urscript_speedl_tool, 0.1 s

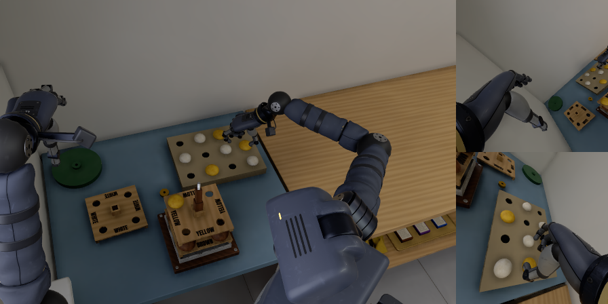R 116 1118 976, 0 100 0, -99 0 12, 38, tips 15 10 114, 15 83 115, 6 43 74, -10 40 66, -21 39 60. L -272 605 541, -4 94 33, 10 34 -94, 96, tips 15 12 123, 21 -106 124, 4 -106 125, -13 -107 122, -28 -104 102. Base. Camera 1199, 5 77 64, 100 -7 0

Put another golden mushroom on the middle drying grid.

speedl(in_tool([-0.098, -0.050, 0.039, -0.01, 0.02, 0.22]), a=5) # right
rq_move(152) # right
set_thumb([0.000, 0.000, 0.000]) # right
set_index([0.000, 0.000, 0.000]) # right
set_middle([0.000, 0.000, 0.000]) # right
set_ring([0.000, 0.000, 0.000]) # right
set_little([0.000, 0.000, 0.000]) # right
speedl(in_tool([0.000, 0.000, 0.000, 0.00, 0.00, 0.00]), a=5) # left
rq_move(0) # left
set_thumb([0.000, 0.000, 0.000]) # left
set_index([0.000, 0.000, 0.000]) # left
set_middle([0.000, 0.000, 0.000]) # left
set_ring([0.000, 0.000, 0.000]) # left
set_little([0.000, 0.000, 0.000]) # left
set_base([0.000, 0.000, 0.00])
